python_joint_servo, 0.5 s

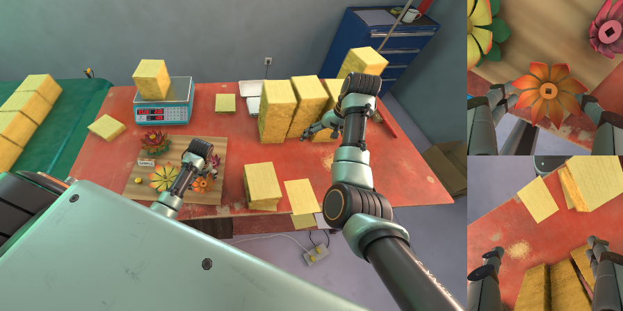R joints 48 -14 62 -10 -110 -83, 627 -120 1063, 0 0 -100, 0 100 0, 126, tips 0 -75 146, 12 74 147, -12 74 147. L joints -1 6 94 1 -99 137, 392 294 847, -10 9 -99, 73 -67 -13, 92, tips 0 57 146, 12 -53 147, -12 -51 147. Torso joints 859. Base. Camera 120 27 1607, 50 21 -84, 38 -92 0
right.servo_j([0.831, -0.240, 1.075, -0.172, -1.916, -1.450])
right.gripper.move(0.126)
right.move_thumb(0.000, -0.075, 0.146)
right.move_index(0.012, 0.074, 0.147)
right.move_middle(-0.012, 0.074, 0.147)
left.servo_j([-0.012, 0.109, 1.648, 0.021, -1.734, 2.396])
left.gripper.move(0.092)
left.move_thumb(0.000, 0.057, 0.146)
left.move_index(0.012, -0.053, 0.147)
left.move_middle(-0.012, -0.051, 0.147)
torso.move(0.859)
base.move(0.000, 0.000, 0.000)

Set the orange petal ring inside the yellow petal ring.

left.servo_j([-0.084, 0.403, 1.808, 0.292, -1.777, 2.139])
left.gripper.move(0.075)
left.move_thumb(0.000, 0.048, 0.146)
left.move_index(0.012, -0.046, 0.147)
left.move_middle(-0.012, -0.044, 0.147)
